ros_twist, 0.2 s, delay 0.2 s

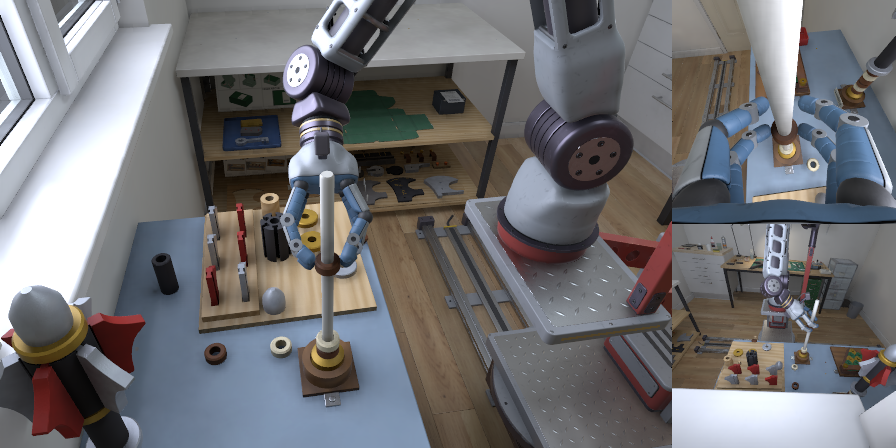R 725 163 261, 7 79 -61, 100 -10 -1, 31, tips 18 -24 147, 18 24 147, -18 24 147, -18 -24 146. Base. Camera 790 617 686, -13 -77 -63, -99 16 1

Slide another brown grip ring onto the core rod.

twist: {linear: {x: -0.001, y: 0.002, z: -0.214}, angular: {x: 0.00, y: 0.00, z: 0.00}}
gripper: {position: 0.031}
thumb: {thumb_x: 0.000, thumb_y: 0.000, thumb_z: 0.000}
index: {index_x: 0.000, index_y: 0.000, index_z: 0.000}
middle: {middle_x: 0.000, middle_y: 0.000, middle_z: 0.000}
ring: {ring_x: 0.000, ring_y: 0.000, ring_z: 0.000}
cmd_vel: {linear: {x: 0.000, y: 0.000}, angular: {z: 0.00}}
